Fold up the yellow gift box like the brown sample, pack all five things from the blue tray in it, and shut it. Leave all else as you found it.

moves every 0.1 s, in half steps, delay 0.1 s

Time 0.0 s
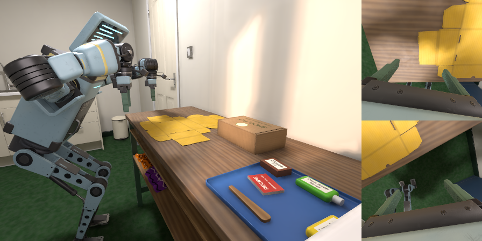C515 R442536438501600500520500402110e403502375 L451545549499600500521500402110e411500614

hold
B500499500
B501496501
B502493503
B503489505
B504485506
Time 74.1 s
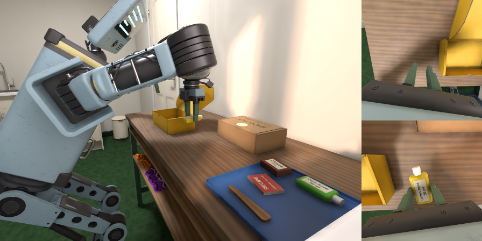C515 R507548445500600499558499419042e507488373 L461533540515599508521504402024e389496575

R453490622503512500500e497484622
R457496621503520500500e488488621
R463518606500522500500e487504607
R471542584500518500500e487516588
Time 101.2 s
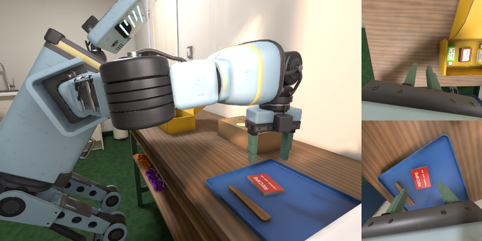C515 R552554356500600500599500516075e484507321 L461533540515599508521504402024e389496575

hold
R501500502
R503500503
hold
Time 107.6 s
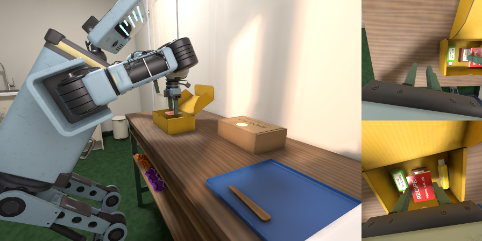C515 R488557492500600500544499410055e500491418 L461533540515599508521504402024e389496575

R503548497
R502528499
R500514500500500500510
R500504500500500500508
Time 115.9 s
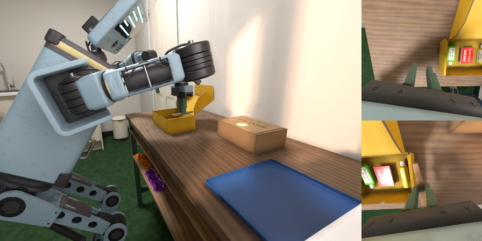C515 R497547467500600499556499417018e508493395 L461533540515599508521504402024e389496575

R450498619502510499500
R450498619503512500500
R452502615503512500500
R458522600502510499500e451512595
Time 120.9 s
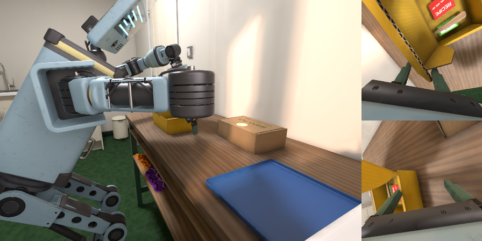C515 R509560457514580558539550422110e505512349 L496527527520597510406516531051e421493560

R500514497490500498500 L438526466494488505500e475510520
R503508495478500492500 L446530472495488507500e481510515
R504502492466500484500 L455528477495486507500
R504498492459500482500 L470522483494482505500
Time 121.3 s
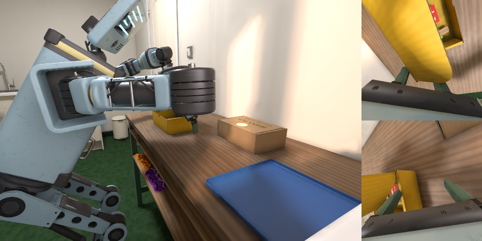C515 R509558457518585550541540418110e506509353 L484532521517598508403514521050e416494564

R505498493459500482500 L484516487494482502500
R505498493459498482500e513456572 L492510491497486503500
R503498495462500482500e509456570 L496506495497492503500
R503506495471500487500 L495506497
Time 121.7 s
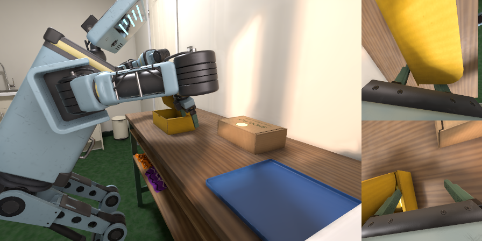C515 R509555456528592529545514412110e509499366 L481535519514599507401514510051e416495564

R503512495 L489506496498500504500
L485504491498500504500
L483510488497500505500
L481512490496500508500
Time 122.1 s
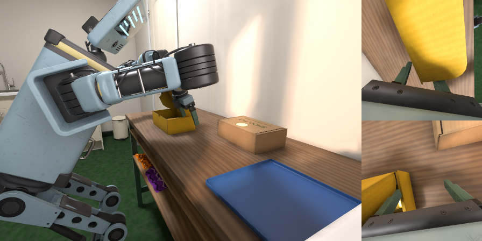C515 R509554456530592526545510411110e509498367 L478536517512599505401511510051e415496565

L484512493495500509500
L491508495
hold
hold
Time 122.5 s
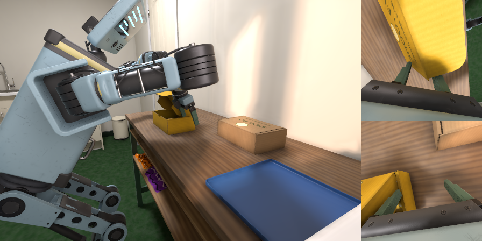C515 R509554456530592526545510411110e509498367 L475538516508600503401508510051e415497565

hold
R502524499507500505500 L487502497500494503517
R500532500520500512500 L472504492500488503539
R498534501526502515500 L467504488498482501500
R498532501526502515500 L466502487497478503538
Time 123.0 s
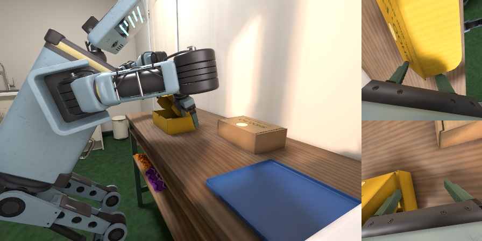C515 R509556456524589538544525414110e508505359 L471538515507600504400507503079e413497566

R498532504526500515500 L466502484495472504500e488490505
R498530504523500515500 L471502477495466504500
R497524503512500508500 L486502457495464504500
R500518500 L503504438495464507500
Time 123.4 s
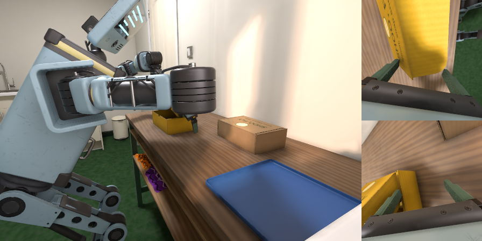C515 R509559457515582556540547421110e505511351 L465538511505600502401505484110e412496567

L516504419494464508500
L523506408495466509500e568480444
L523510414495480509500
L521514431495494509480
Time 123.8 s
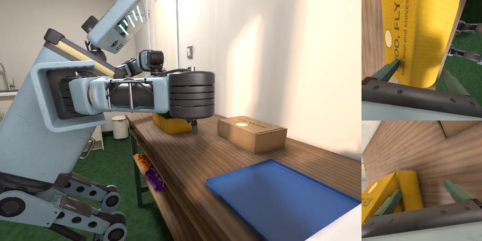C515 R509560458514580558540549422110e505512349 L468539493498600500410498456110e427492555

L518510465
L516506494
L516502510498500501500
L517502512498500501488
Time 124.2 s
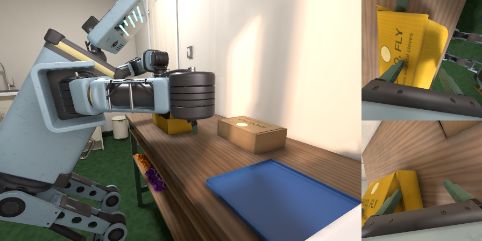C515 R509560458514580558540549422110e505512349 L471540486495600498411495456090e431493551

L514506507505500491500
L508510504512500477494
L505514503514500470500
L507514505515500467494
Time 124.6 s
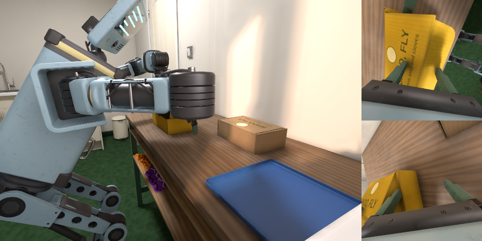C515 R509560458514580558540549423110e505512349 L474542487506600503411506455072e430492552

L509514505516500466500
L509512505517500468492e496480495
L509512505517500468500
L509512505516500469490
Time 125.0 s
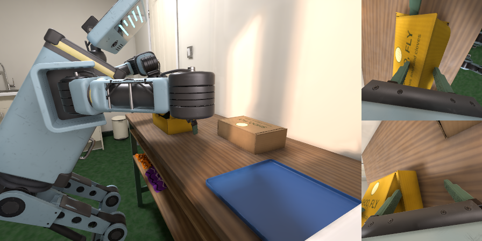C515 R509560458514580558540549422110e505512349 L475544488530594515416534458058e429489551

L504516502512500474492
L500518500512500480500
L497520500509500485500
L496518498505500491512
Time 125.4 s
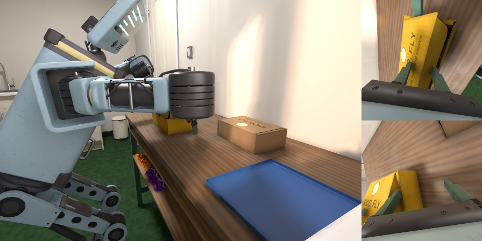C515 R509560458514580558540549422110e505512349 L475547488547585524424552462051e431488549

L493516498497500505500
R500512500 L492510496489500522507
R500500500 L489510496484500531500
R505484496493500501500 L488512495482500535505
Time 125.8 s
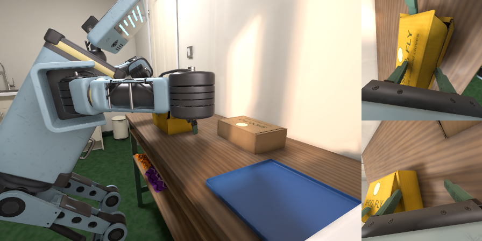C515 R509560458514580558539549422110e505512349 L474550488543588522422548461070e431490550

R519464482485496504500 L486512493482500535500e498518510
R535452464478490511500e496458498 L485512491481502534500e498516507
R541448456474488516500 L486514493483502532500
R540452457477490516500 L489516493486500530500
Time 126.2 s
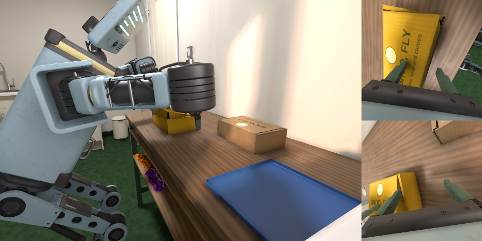C515 R514552452506587548540542419110e504505349 L471552486517598508412519456076e430495553

R524470475486492509500 L495514497489500525500
L497510497490500519500
R500500500 L499508498
L500508500
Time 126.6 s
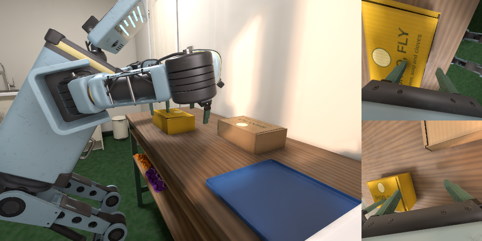C515 R518546448499591541542538417110e504503350 L470555485500600500411500455075e431499553

hold
hold
hold
L500482500
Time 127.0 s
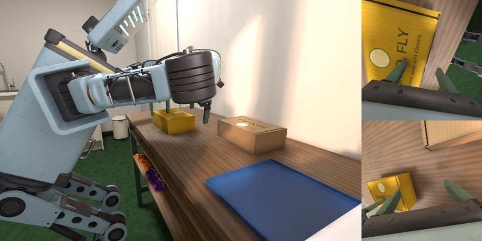C515 R518546448499591541542537417110e504503350 L470555485501600500410500455075e431499553

L497460503501500502535
L490436516
L479422531e464460522
L472416538e455454524
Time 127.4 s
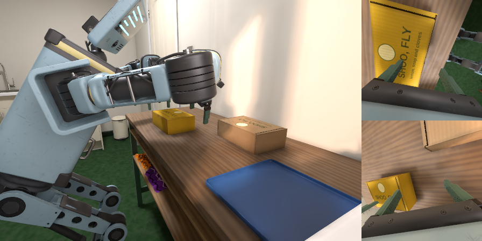C515 R518547447499591541542538417110e504503350 L467543489500600500410500455108e427493555

L474422537
L484452521498500501500
L495484507
hold
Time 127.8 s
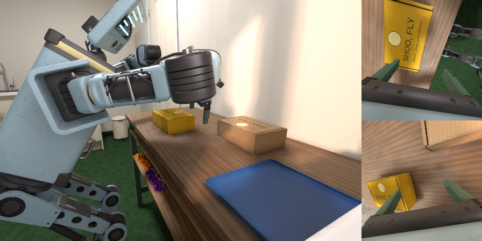C515 R518547448499591541542537417110e504503350 L464532494500600499410500456110e421488558

hold
hold
hold
hold
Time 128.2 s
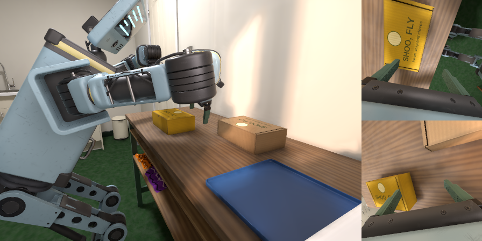C515 R518547448499591541542537417110e504503350 L464532494500600500410500455110e421488558

hold
hold
hold
hold
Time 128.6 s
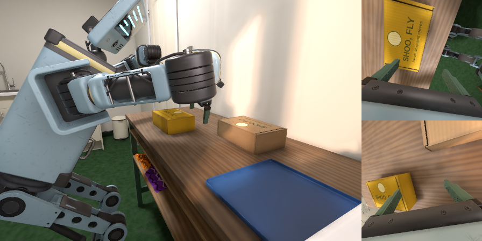C515 R518547448499591541542537417110e504503350 L464532494500600500410500455110e421488558

done
